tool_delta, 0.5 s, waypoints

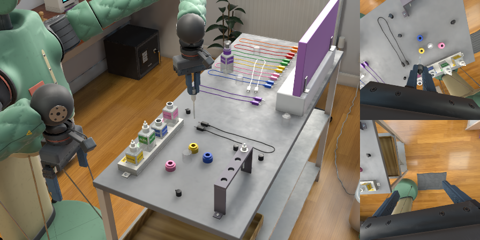R -289 711 783, 0 100 0, -32 0 -95, 110. L 10 750 1226, 1 100 0, -93 1 -36, 13. Base. Camera 998, -3 58 82, 100 4 0

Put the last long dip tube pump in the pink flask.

R500500500500500500500 L348534511499499500496 B500500500
